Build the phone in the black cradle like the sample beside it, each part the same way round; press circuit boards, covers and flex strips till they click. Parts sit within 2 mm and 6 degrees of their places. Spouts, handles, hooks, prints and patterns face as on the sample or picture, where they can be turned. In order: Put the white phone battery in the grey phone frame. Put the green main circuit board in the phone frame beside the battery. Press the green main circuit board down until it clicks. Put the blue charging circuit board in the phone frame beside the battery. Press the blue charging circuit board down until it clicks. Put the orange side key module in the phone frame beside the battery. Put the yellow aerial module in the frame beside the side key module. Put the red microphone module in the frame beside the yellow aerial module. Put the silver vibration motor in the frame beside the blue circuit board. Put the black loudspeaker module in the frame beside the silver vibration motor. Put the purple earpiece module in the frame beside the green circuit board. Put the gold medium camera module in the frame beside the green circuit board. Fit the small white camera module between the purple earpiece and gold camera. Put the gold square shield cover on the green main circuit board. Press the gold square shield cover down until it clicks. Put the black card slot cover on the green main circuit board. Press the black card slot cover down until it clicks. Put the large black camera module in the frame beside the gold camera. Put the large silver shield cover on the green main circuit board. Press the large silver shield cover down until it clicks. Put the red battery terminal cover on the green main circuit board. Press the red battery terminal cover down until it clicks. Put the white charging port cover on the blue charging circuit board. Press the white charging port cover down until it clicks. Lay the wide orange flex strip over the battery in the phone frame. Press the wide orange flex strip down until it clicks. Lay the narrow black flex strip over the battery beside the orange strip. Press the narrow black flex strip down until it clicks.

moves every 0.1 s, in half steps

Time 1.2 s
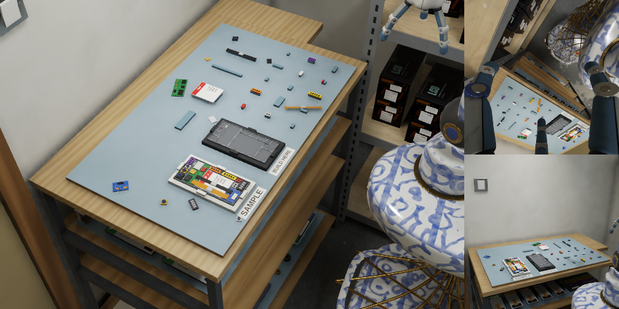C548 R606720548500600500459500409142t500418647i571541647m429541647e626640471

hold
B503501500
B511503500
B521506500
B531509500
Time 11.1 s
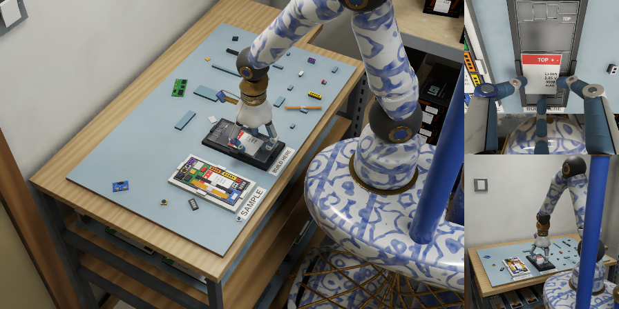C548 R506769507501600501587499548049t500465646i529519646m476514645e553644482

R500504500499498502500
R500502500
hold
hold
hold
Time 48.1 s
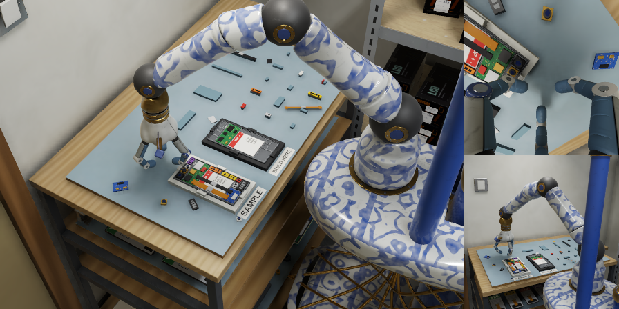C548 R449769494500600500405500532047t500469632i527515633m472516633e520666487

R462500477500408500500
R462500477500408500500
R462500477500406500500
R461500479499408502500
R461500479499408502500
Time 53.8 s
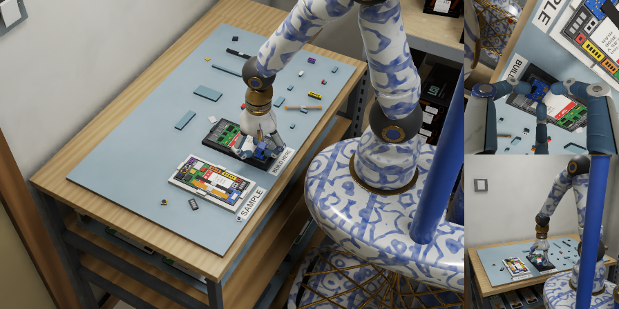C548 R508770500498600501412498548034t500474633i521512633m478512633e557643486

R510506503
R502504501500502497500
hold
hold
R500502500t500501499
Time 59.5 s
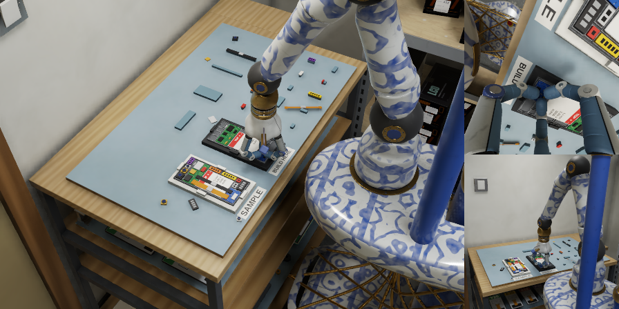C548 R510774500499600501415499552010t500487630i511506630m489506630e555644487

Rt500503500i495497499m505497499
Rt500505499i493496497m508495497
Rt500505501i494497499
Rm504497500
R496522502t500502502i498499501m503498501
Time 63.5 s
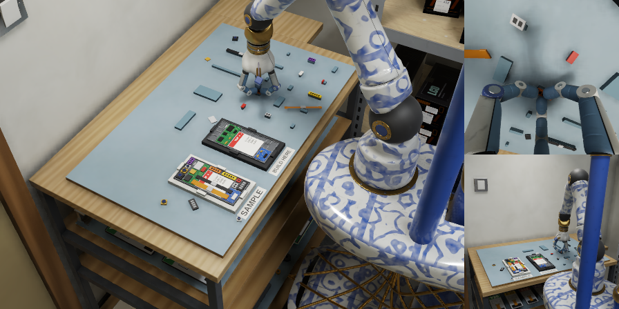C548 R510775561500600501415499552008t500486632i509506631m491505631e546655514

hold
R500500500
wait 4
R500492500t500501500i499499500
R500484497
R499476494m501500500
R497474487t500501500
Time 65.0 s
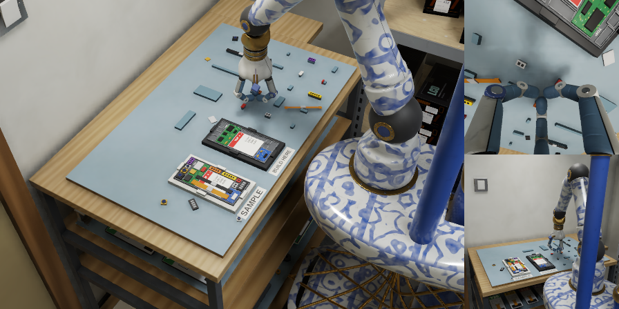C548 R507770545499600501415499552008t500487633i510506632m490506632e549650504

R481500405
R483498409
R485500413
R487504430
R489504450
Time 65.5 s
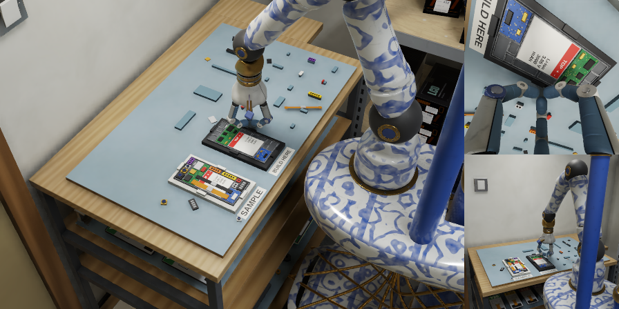C548 R503770523499600501415499552008t500487633i510506632m490506632e550647494

R494506475
R498506490
hold
hold
hold
R502496501t500495500i505503501m495503501
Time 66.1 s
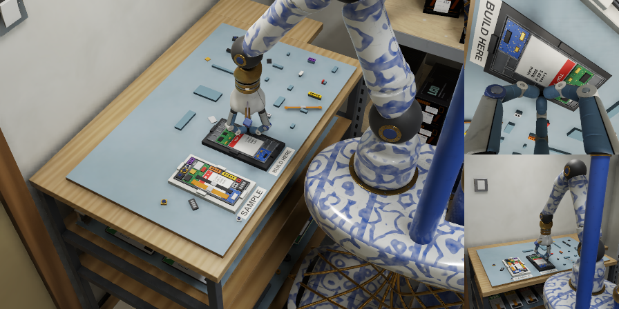C548 R502771519499600500415499552008t500487633i510506632m490506632e550647493

R500494503t500489500i510506501m490506501
R501494506t500489500i510506500m490506500
R503494513
R508496532t500498500
R510498554
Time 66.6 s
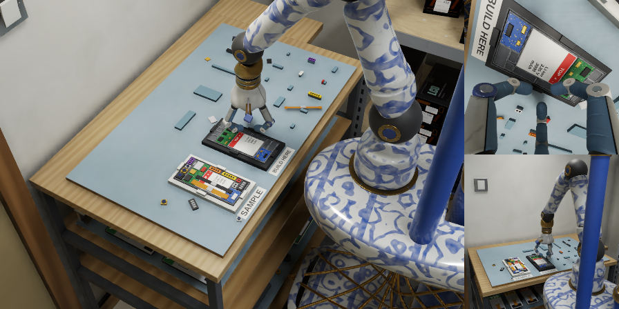C548 R503769523499600500415499552032t500476633i521512632m479512633e551647494

R514500575
R518500589
R520500596
R519500598
R517502593
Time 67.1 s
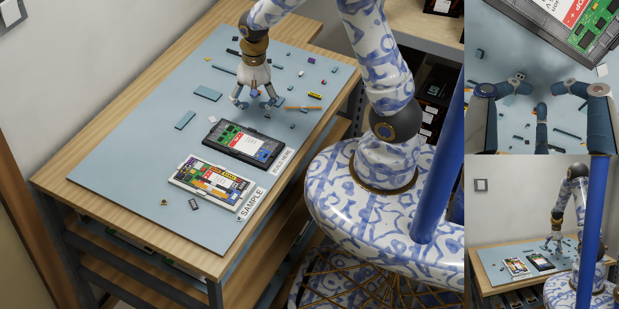C548 R507770545500600500415500552033t500476633i521512632m479512633e549650504

R518502586500502500500
R515506571
R511510550
R504512527
R501510508
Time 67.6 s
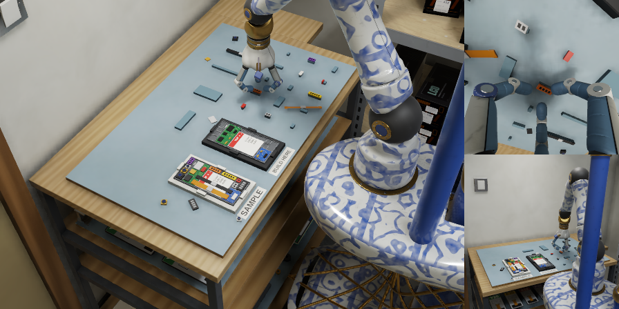C548 R510772561500600499415500553033t500476633i521512632m479513633e547654513

R499506502
hold
hold
hold
R501504498t500507500i495497500m505497500
R501508498t500512500i490494500m510494500
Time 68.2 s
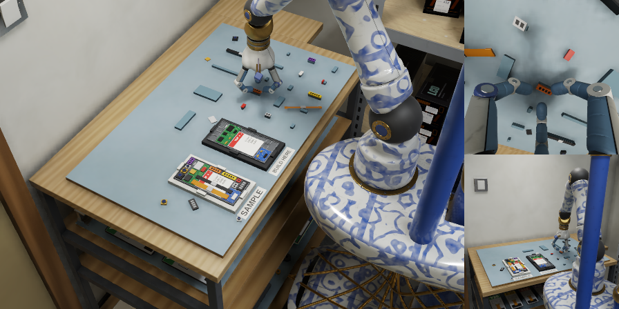C548 R510773561500600500415500553031t500478633i520512633m480512633e547655513

R500510497t500508500i492495500m508495500
R498510499t500500499i499499499m501499499
R500510500t500500499i498499500m502499500
R500508500501498498500t500499499i499499499m502499499
Ri498499500
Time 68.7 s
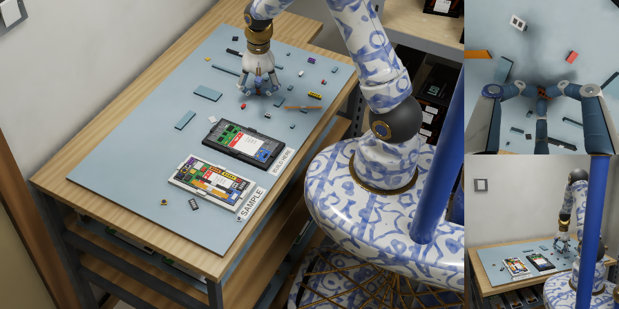C548 R510775561500600500415500552015t500485632i513507632m487508633e546656514

R500502500500500500500t500501500m502499500
Rt500501500i499500500m501500500
Rm501500500
Rt500503500i498499500m501499500
Rt500501500i499499499
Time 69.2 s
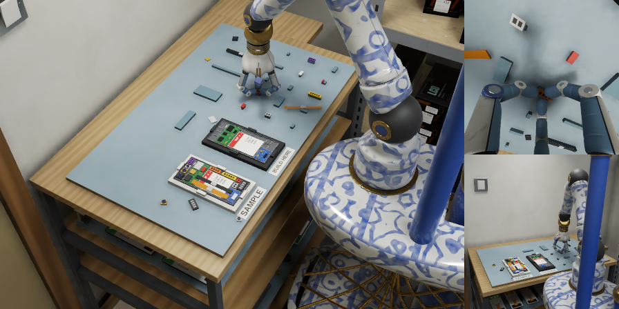C548 R510776561500600500415500552012t500486632i512507632m488507632e545656515

R500498500t500499500i499500499m501499499
hold
Rt500499500
Ri499500500
hold
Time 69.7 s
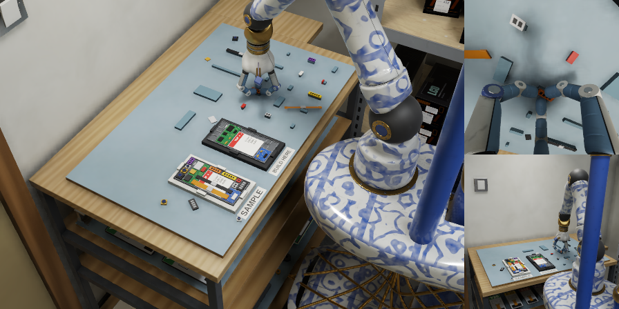C548 R510775561500600500415500552012t500485632i512507632m488506632e545656514

hold
hold
R501498498
Rt500501500i498499499
R500496500m502500500
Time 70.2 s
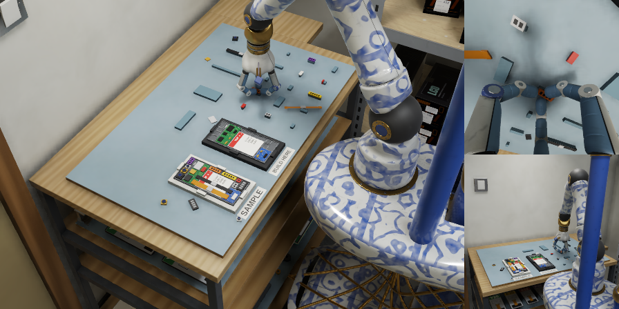C548 R510775561500600500415500552012t500485632i512507632m488506632e546655514

R500494500m502500499
R500490500
R500490500
hold
hold
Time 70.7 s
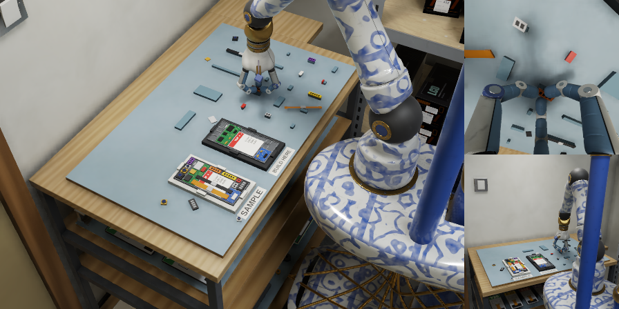C548 R510774561500600500415500552011t500486632i512506632m489506632e546655514

hold
R500492500
R500486500
R499482494
R497482487
R495488468500498500500
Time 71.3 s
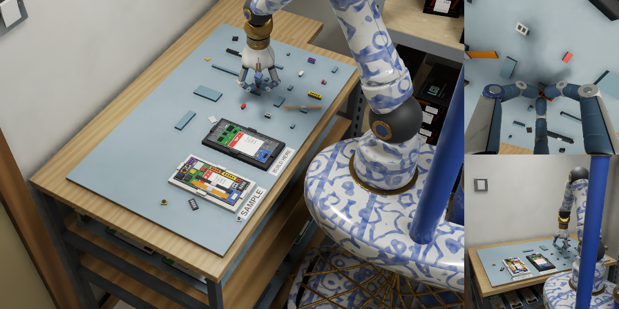C548 R510770560500600500415500552011t500486632i512506632m489506632e548653512

R490494446500496500500
R485500423500496500500
R484500412500496500500
R483500407500496500500
R483498404500496500500
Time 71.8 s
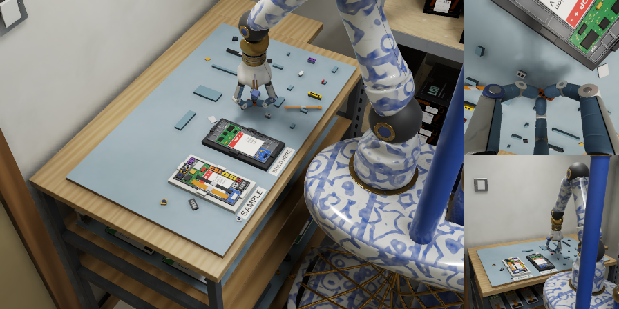C548 R506770541500600501413499549011t500486632i512506632m489506632e549649502

R483500407498496499500
R484500412497496500500
R487502430497496500500
R491504451
R494508475
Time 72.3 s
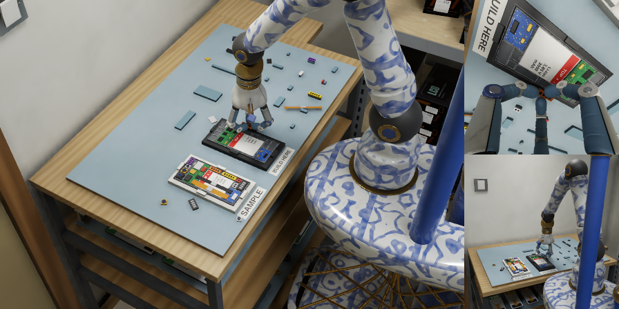C548 R503770521500600500412499547011t500486632i512506632m489506632e550646494

R498508490
hold
hold
hold
R500502500
R500504500
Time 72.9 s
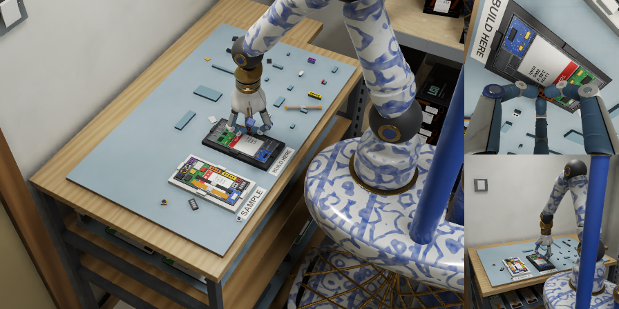C548 R502771519500600500412500547011t500486632i512506632m489506632e550647494

R500506500
R500506500
R500506500
R500506500
hold
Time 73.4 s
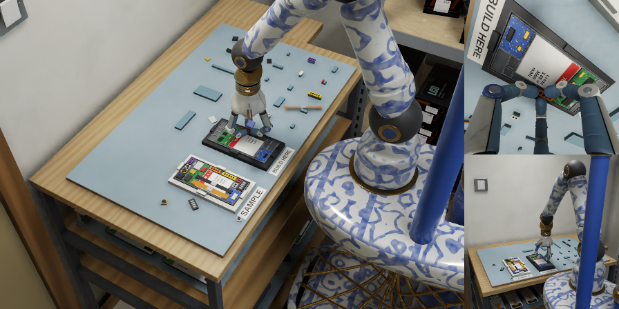C548 R502773519500600500412500547011t500486632i512506632m489506632e548647494

hold
hold
Rt500499500i499500499m501500499
Rt500495500i503502500m497503500
Rt500491500i507505500m492505500
Rt500491501i508505501m491506501
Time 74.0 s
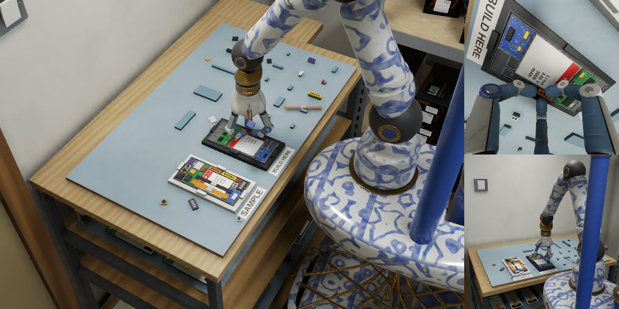C548 R502773519500600500412500547019t500481632i515508632m486508632e548647495

hold
hold
hold
hold
R500496500
R500490500
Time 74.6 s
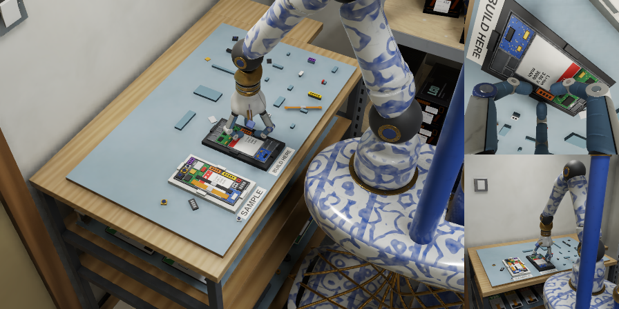C548 R502773519500600500412500547032t500475633i520512633m479512633e549647494

R502484501
R506482505
R521486515502502501500
R541494528
R562498545500502500500
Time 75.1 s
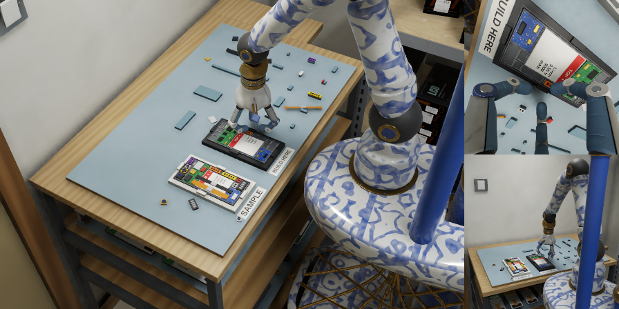C548 R507770522499600501412499547032t500475633i520512633m479512633e553645494

R577500557498502499500
R587500565501504498500
R591500566501504498500
R591500566501504498500
R591498566500504500500
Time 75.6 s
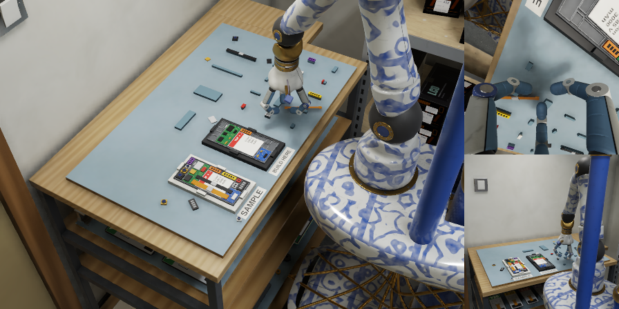C548 R529770539499600500413499550032t500475633i520512633m479512633e561644498

R589500564
R588500563500504497500
R574504555
R557510541501502498500
R535512526
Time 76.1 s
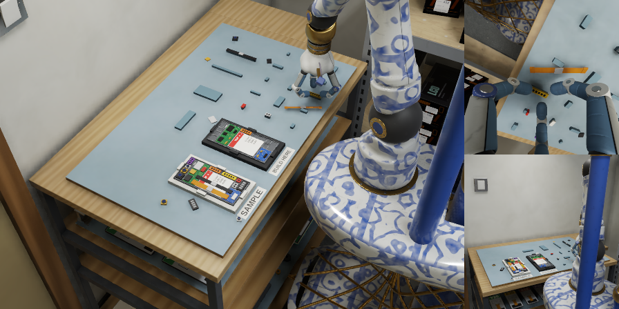C548 R549770553499600500415500552032t500475633i520512633m479512633e566645504

R516512513
R505508504
R500504500
hold
hold
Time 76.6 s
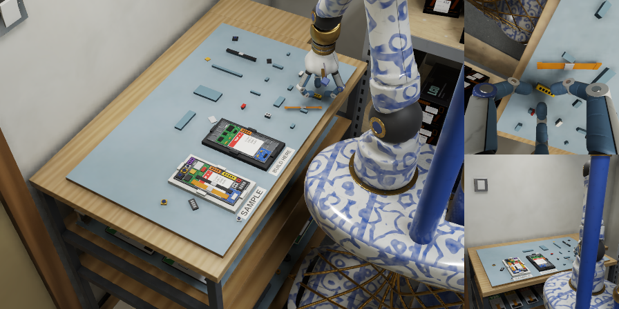C548 R551772555500600500415500552032t500475633i520512633m479512633e565645506

R498504499t500508500i495497500m505497500
R500506500t500513500i490494500m510494500
R501510498t500502499i498499499m502499499
R501512498t500500499i498499499m501499499
R500512500t500502500i496498500m504498500
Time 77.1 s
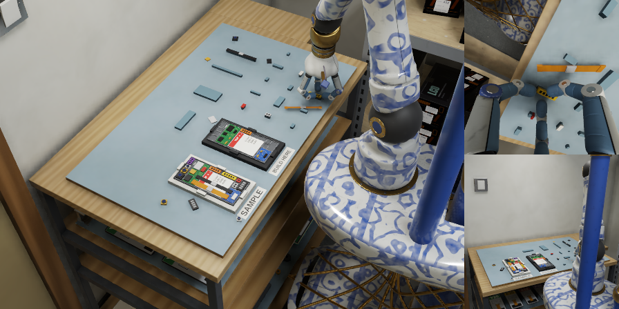C548 R551775554500600500415500552020t500482632i515509632m484509632e565646508

R500508500t500503500i496498500m504498500
R500504500t500504500i496498500m504498500
Rt500501499i498499499m501499499
hold
hold
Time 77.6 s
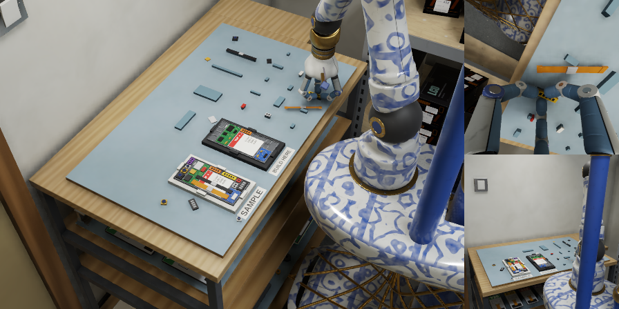C548 R551776554500600500415500552012t500486632i511507633m488507632e564646509

hold
hold
R500498500
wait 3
R500492500i498499499m502499499
R500484500t500501500
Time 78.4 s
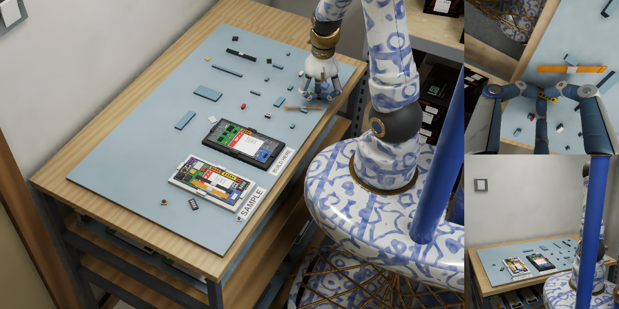C548 R551775554500600500415500552012t500486632i511506633m488507632e564646508

R495476496
R490474490
R475480474
R460488457
R442496441
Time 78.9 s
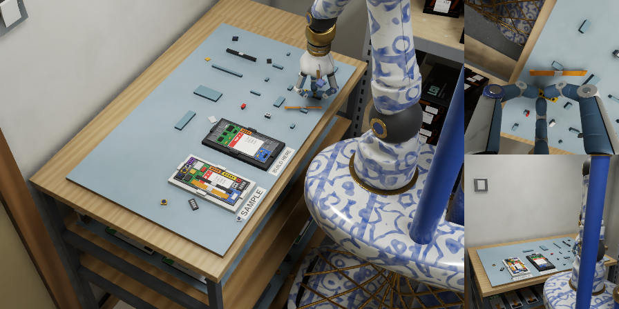C548 R546770549500600500415500552011t500486632i511506633m488506632e566644501

R431498429
R425500424
R426500423
R428500424
R427500425
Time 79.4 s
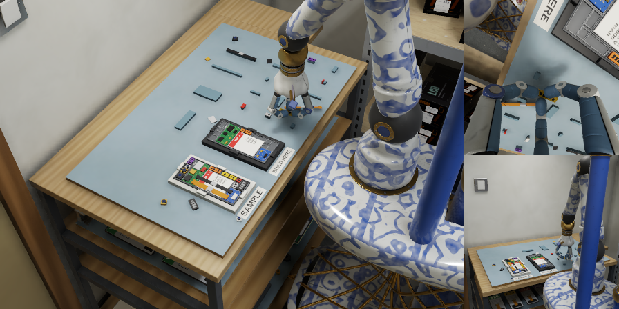C548 R528770530500600501415500552011t500486632i511506633m488506632e563643494

R428500427
R433500430
R446502443
R462506461
R479506481
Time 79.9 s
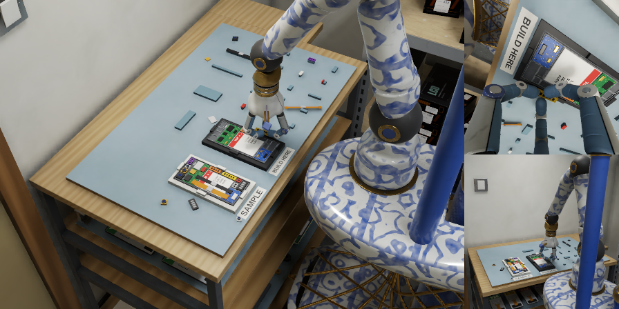C548 R512770514500600501415500552011t500486632i511506633m488506632e557644490

R492506494
hold
R500502500
hold
hold
R500502500
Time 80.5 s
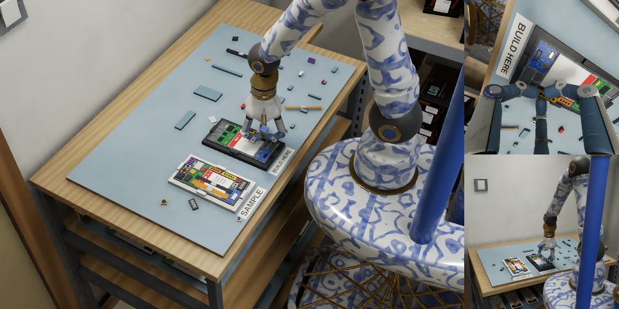C548 R511771513499600500415499552011t500486632i511506633m488506632e556644491

R500504500
R500506500
R502506501
R502506501500498500500
R500506500
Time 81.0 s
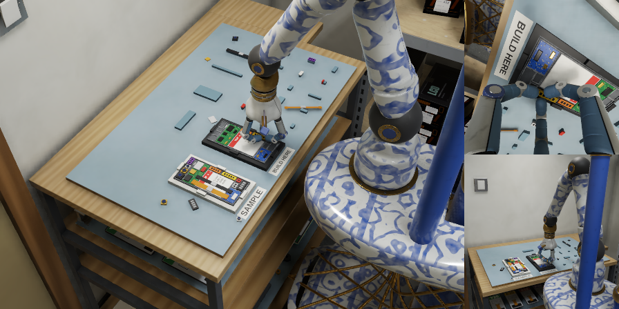C548 R511773514499600500414499552011t500486632i511506633m488506632e555644491

hold
hold
hold
Ri499500500m501500500
Ri499500500m501500500
Rt500499500i501501500m499501500
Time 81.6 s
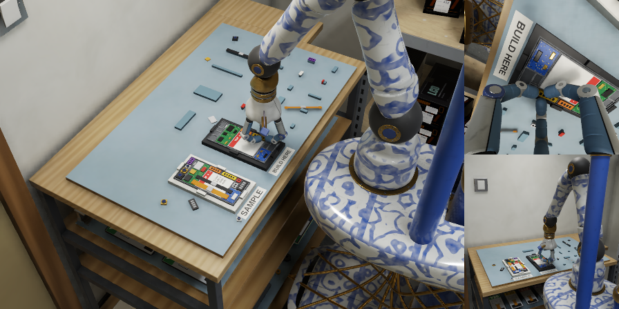C548 R511773513499600500414499552011t500486632i511506633m488507632e555645491

Rt500498500i502501500m498501500
Rt500497500i503502500m497501500
Rt500494500i506503500m495503500
Ri505503500
Rt500497501
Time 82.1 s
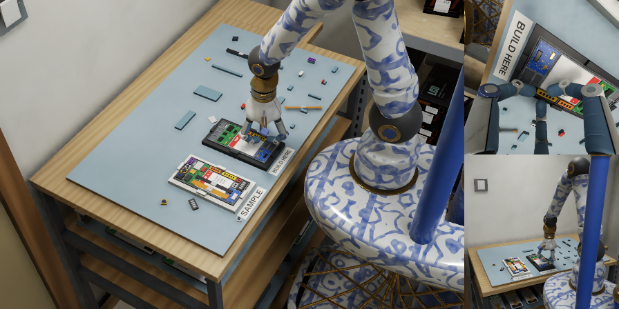C548 R511773513499600500414499552022t500481632i516509633m483509632e555645491

hold
hold
R500496500
R500490500
R502484501500502500500
R505482504500506500500
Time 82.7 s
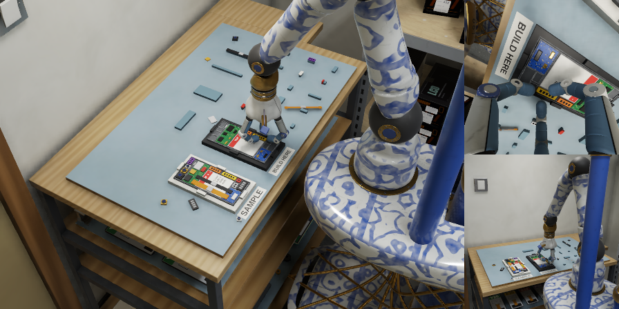C548 R512771514499600500415499552025t500480633i518510633m482510632e556644491

R511486514500522500500
R521492528500544500500
R531498541500564500500
R541500551501580498500
R546500558501590498500
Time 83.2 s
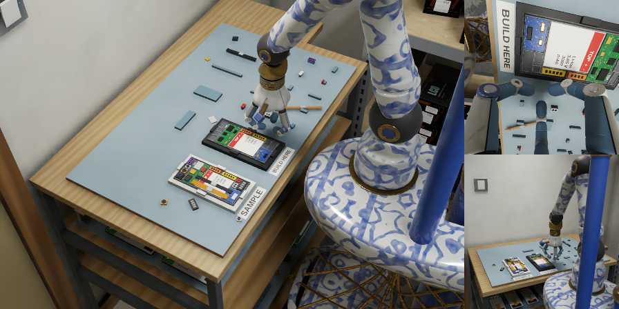C548 R518770522499600501445499583025t500480633i518510633m482510632e559643491

R548498559500594500500
R548500559500594500500
R548500559501594498500
R546500558501592498500
R548500559500592500500
